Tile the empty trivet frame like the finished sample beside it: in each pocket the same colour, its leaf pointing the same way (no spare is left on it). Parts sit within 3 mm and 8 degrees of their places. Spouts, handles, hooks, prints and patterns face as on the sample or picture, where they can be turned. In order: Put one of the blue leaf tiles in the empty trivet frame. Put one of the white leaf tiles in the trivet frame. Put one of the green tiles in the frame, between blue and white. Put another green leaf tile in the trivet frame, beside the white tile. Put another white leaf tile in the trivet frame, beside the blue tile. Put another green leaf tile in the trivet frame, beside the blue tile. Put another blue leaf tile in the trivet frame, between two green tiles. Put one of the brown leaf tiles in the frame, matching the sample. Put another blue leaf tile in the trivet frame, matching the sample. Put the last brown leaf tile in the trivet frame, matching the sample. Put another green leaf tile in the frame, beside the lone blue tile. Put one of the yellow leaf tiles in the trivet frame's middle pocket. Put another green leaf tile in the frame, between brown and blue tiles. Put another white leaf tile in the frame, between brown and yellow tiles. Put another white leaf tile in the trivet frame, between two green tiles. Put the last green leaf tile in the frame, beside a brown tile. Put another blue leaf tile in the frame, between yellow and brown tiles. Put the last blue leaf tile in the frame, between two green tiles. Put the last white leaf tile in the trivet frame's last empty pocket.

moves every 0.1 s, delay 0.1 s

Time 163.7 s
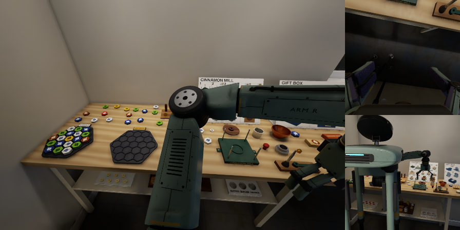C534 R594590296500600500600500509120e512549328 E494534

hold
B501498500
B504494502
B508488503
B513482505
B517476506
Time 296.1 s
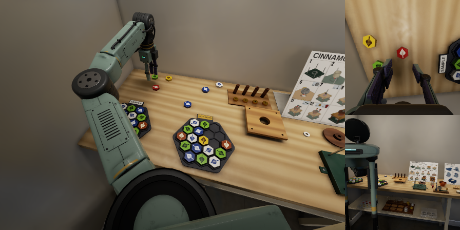C552 R471612409500600500463500407050e447566323 E490552

B517520472
B525528462
B527529459
B524526463
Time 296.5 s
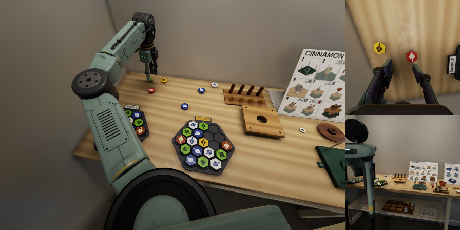C552 R471612409500600500463500407050e447566323 E490552

B516518474
hold
hold
hold
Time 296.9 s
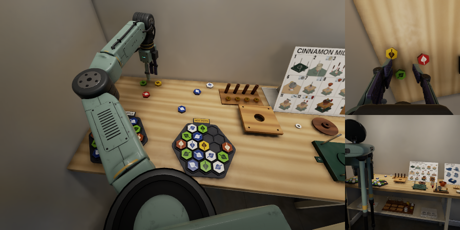C552 R471612409500600500463500407050e447566323 E490552

hold
hold
hold
hold
R491499505500497500500
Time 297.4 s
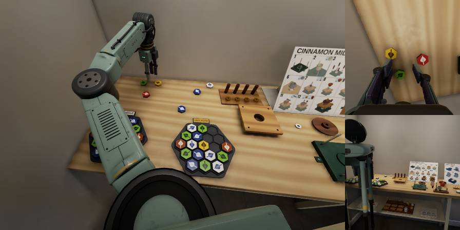C552 R471612409500600500463500407050e447566323 E490552

R481499510500494500500
R470504516500490500500
R465511519500488500500
R471521516500488500500
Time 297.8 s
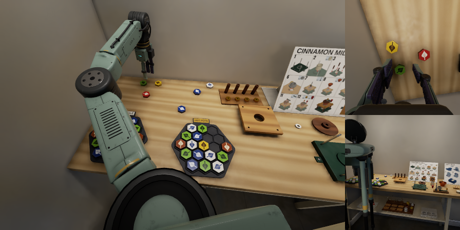C552 R462613414500600499473500404050e451566326 E490552

R481526511501489501500
R492523505501491501500
R497515502501494501500
R499507500
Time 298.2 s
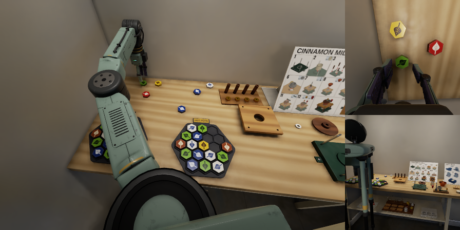C552 R455622418500600500487500401050e453571328 E490552

R500502500500499500500
R500500500
hold
hold
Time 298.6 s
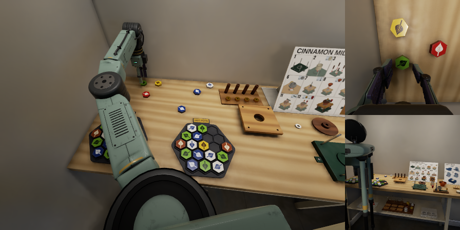C552 R455623418500600500488500401050e453571328 E490552

hold
hold
R499500499
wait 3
R501507501
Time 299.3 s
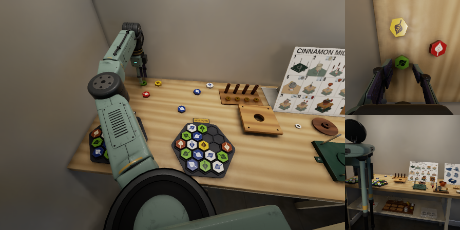C552 R455623417500600500488500401050e452571327 E490552

R501514502
R500517501
R500513501e499503499
R500508500
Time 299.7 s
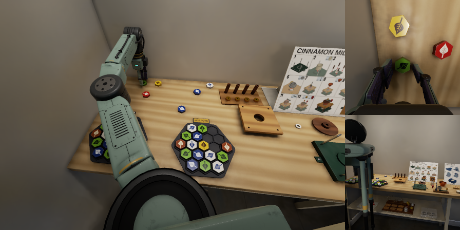C552 R455629418500600500488500401050e453574328 E490552

R500504500
hold
hold
R500500500500500500480
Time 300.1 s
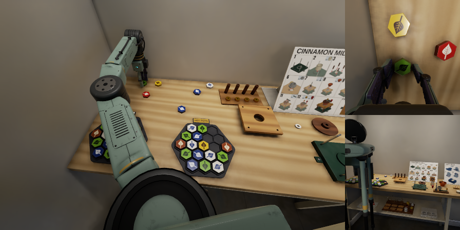C552 R455630418500600500488500401051e453574328 E490552

hold
hold
hold
hold
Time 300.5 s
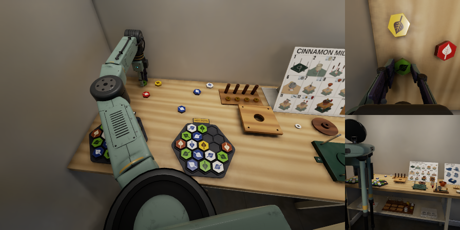C552 R455630418500600500488500401040e453574328 E490552

hold
R500499500
R501493499
R503485497500499500500
R509477491500496500500
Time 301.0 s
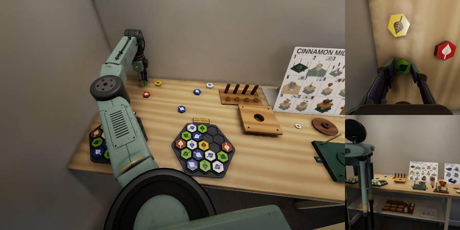C552 R455628417500600500488500401039e452573327 E490552

R516473483500493500500
R527474473500488500500e475488483
R535480464500484499500e472490479
R541490458499482499500
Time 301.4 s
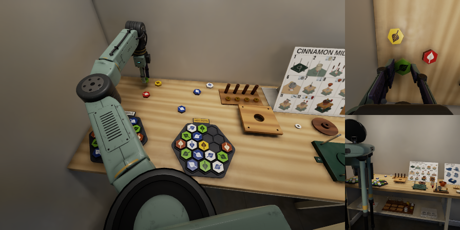C552 R464618409499600501501501400039e442568320 E490552

R542497456499481499500
R543500457499480499500
R544501456499479499500e487500488
R543500457498480499500e492497492
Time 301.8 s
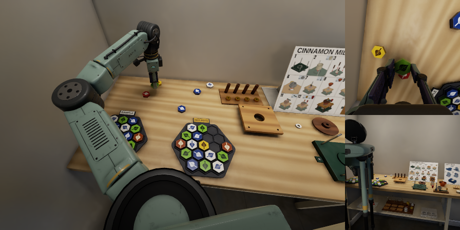C552 R480616392499600502528502404039e435568314 E490552

R542500457498480499500e495498495
R543501457499480499500e498500498
R544501456499480499500e500499500
R543500457499480499500e504495503
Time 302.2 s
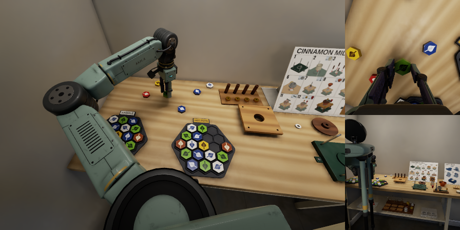C552 R497617374499600501553501415039e433568312 E490552

R544500456499479499500
R543501457499480499500
R543500457499480499500
R544500457499480500500e516490513
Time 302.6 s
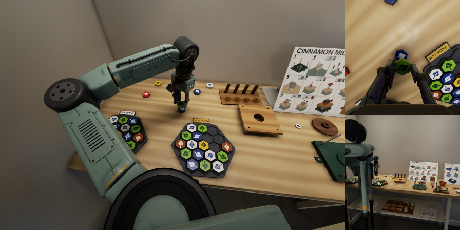C552 R515617357500600500575500434039e436566315 E490552

R544500457499480500500e520487515
R543500458499480499500e523488516
R543500457500480499500
R542502457500480499500
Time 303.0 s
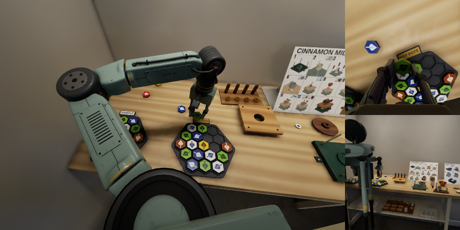C552 R532617339500600500591500458039e446560322 E490552

R541504459499480499500
R535507466499482499500e532492516
R527510473499485500500e526491512
R516511484500489500500e517495507
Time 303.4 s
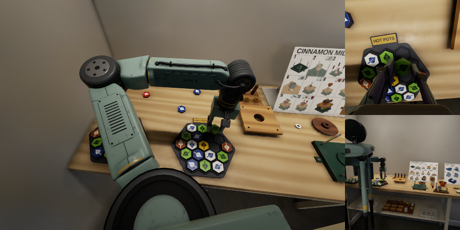C552 R548619324500600500599500483039e459557328 E490552

R508509492500493499500e508502504
R503505497500496499500
hold
hold
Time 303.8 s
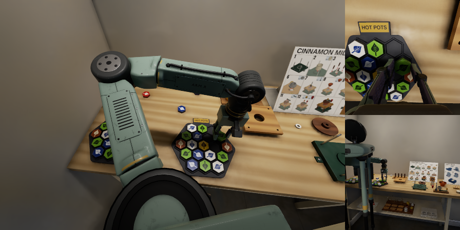C552 R551622320500600500600500492039e461557329 E490552

hold
R500504501
R500509501
R500512501
R500512500
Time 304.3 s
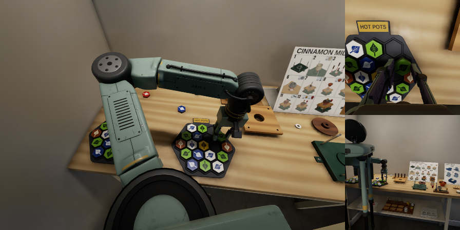C552 R551624321500600500600500492039e461558330 E490552

R500508500
R500505500
hold
R500501500500500500511
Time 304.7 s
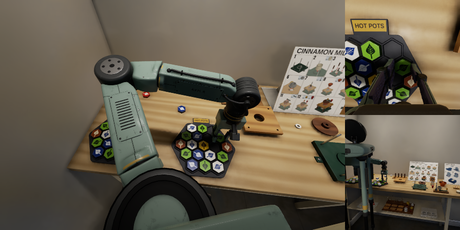C552 R551627321500600500600500492039e461560330 E490552

hold
hold
hold
R500499500
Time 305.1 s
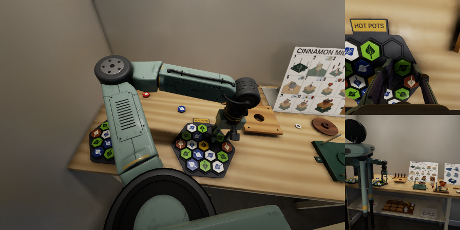C552 R551627321500600500600500492049e461560330 E490552

R499494503
R498488508
R496483519500502500500
R494482531500504500500
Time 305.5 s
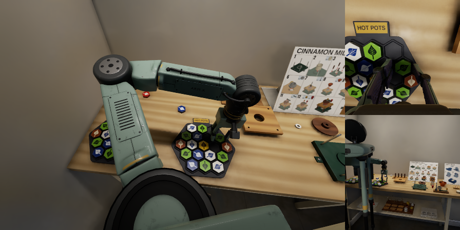C552 R550624323500600500600500492051e460559329 E490552

R492486544500507500500e493498496
R490492553500509501500e495501498
R489496559500510501500e498504500
R489499559500510500500e501507502
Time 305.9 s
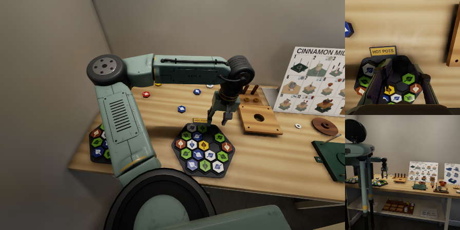C552 R547619341500600500598500482050e458559328 E490552

R488500560501511500500e503507503
R488501559501511500500e508506505
R489501559501511500500e511506506
R489501560501512500500e514505507
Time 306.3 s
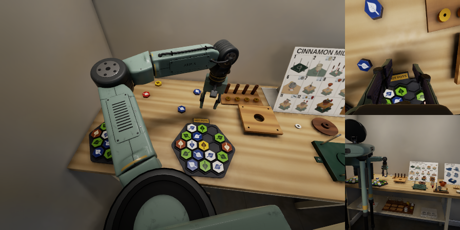C552 R542619366500600499595500467050e460562330 E490552

R489502559501512500500e518507509
R489503557501511500500e520506509
R491507548501510500500
R494508536501508500500
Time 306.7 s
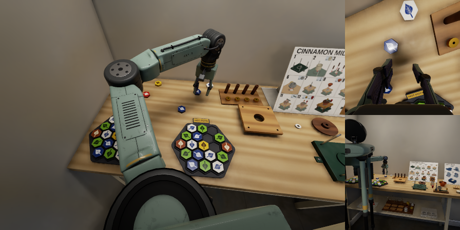C552 R537620389500600499588499453051e468565334 E490552

R497509524502506501500
R499508513502504501500
R500505504
hold
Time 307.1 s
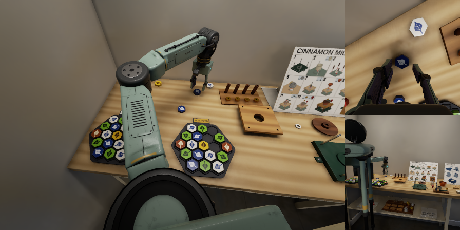C552 R536623398500600499584500446051e471567335 E490552

hold
hold
R500506500500501500500
R500512500
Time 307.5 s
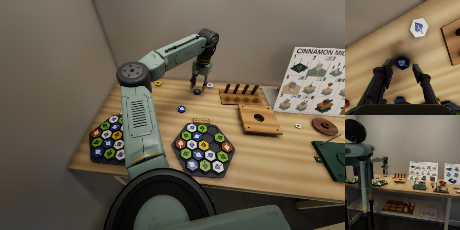C552 R536624398500600500584500446051e471568335 E490552

R500516500
R500513500
R500509500
R500505500
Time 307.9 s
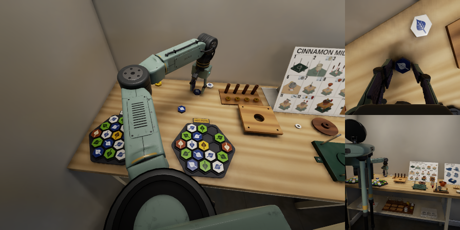C552 R536629398500600500583500445051e471571335 E490552

Re500499500
hold
hold
R500500500500500499480
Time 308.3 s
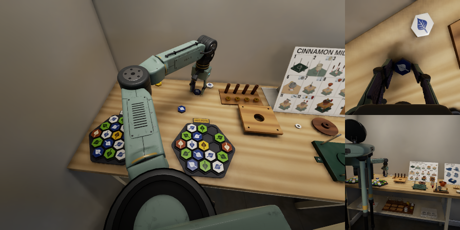C552 R536630398500600500584500445051e471570335 E490552

hold
R500500500500500500500
hold
hold
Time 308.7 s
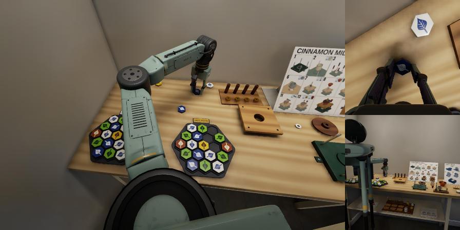C552 R536630398500600500583500445040e471570335 E490552

hold
R500499500
R500493498
R501485495
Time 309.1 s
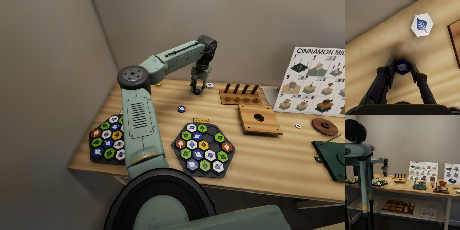C552 R536629397500600500583500445039e470570335 E490552

R501477486500502500500
R502474476500504500500e487485494
R504477461500507500500e479483490
R505482450499508500500e477487489
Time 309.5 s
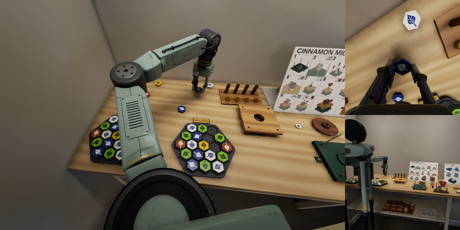C552 R537620388500600501580501441039e465565333 E490552

R505491443499509500500e477492489
R505497440499510500500e479497490
R506500440499510500500e482499491
R506501441498510500500e486501493
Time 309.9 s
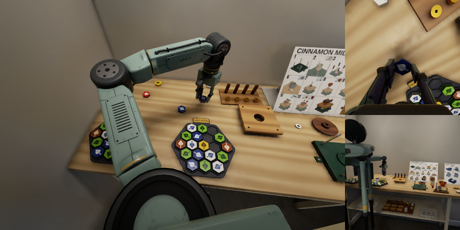C552 R539617367500600501573501431039e458562329 E490552

R506501441498510500500e489499494
R506501440498511500500e492498495
R506500440499511500500e493498496
R506500441499510500500e498500499
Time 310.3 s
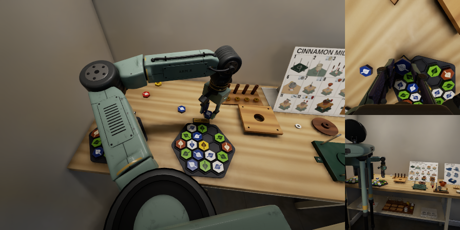C552 R541617340500600501561501420039e452561326 E490552

R506502440499510500500e502499501
R506504443499510500500e505497502
R505506452499510500500
R504508463499508500500
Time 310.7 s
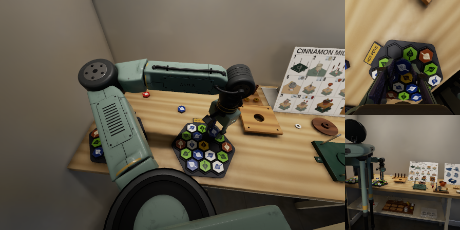C552 R543618318500600501549501413039e453560326 E490552

R503509476499506500500
R502508487499504500500
R501505495
hold
